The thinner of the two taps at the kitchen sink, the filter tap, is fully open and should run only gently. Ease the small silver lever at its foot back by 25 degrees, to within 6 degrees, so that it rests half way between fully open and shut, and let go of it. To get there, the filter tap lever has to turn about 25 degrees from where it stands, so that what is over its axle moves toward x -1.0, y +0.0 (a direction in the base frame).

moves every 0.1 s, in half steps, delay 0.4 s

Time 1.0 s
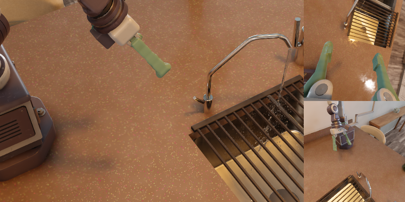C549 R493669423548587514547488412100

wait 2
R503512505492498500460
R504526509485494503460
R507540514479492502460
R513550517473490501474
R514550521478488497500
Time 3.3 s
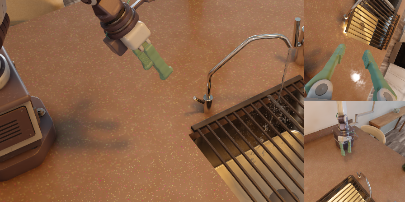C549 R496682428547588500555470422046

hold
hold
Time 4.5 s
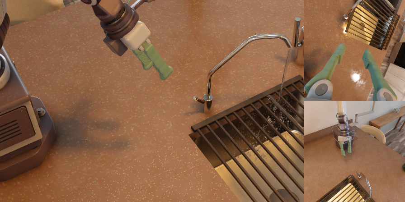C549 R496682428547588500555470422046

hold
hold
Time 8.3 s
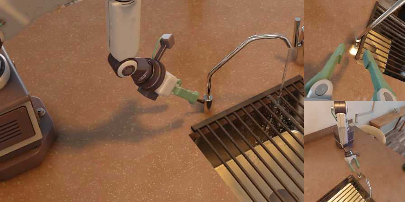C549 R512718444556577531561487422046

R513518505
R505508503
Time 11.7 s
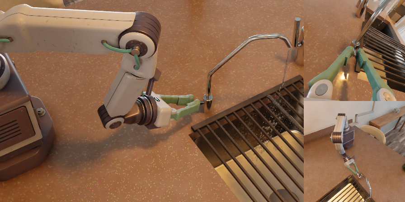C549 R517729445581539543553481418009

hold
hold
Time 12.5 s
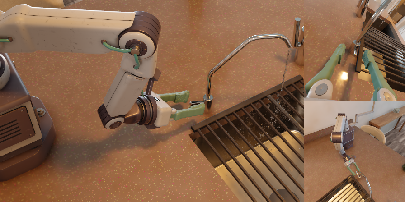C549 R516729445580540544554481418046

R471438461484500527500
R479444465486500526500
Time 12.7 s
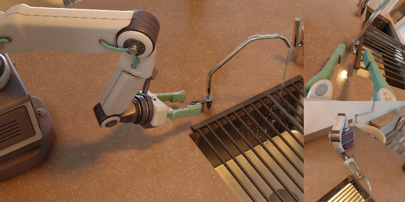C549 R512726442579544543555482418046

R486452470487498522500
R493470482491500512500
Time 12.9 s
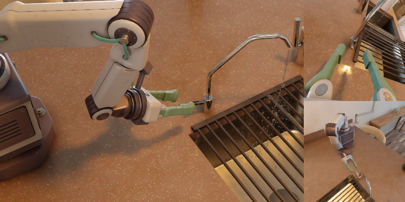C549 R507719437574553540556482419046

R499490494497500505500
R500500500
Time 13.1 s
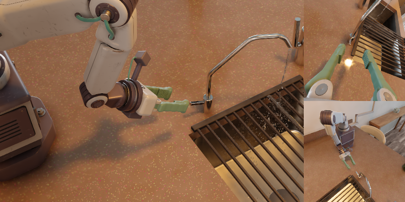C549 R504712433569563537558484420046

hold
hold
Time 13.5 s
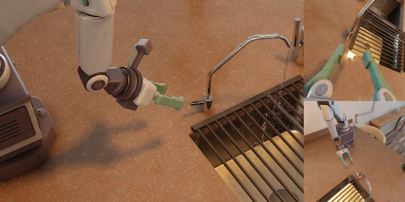C549 R503707430563570534560485421046

hold
hold
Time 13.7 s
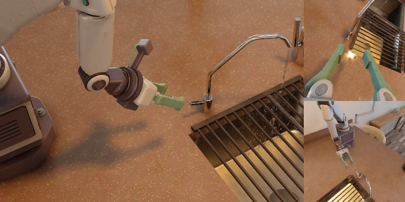C549 R503707430563570534560485421046

hold
hold
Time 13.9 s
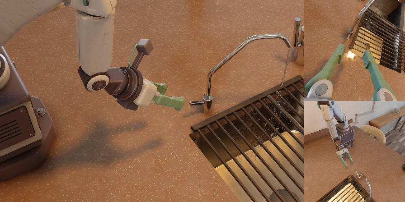C549 R503707430563570534560485421046

hold
hold
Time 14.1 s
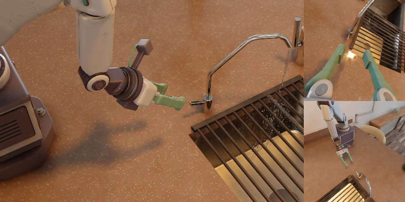C549 R503707430563570534560485421046

hold
hold
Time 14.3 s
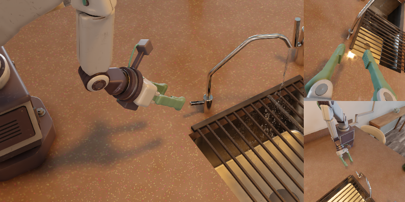C549 R503707430563570534560485421046

hold
hold
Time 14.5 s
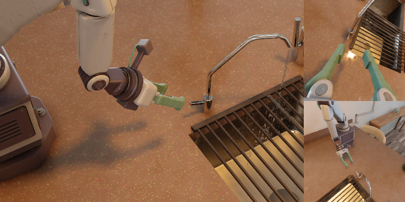C549 R503707430563570534560485421046

hold
hold
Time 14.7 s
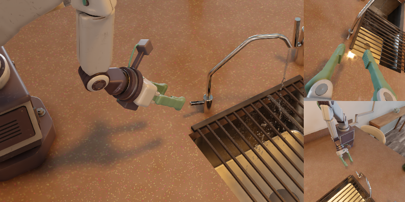C549 R503707430563570534560485421046

hold
hold
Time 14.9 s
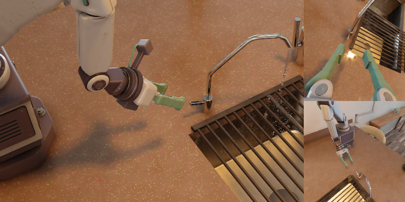C549 R503707430563570534560485421046

hold
hold
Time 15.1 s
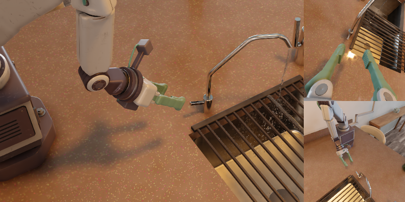C549 R503707430563570534560485421046

done
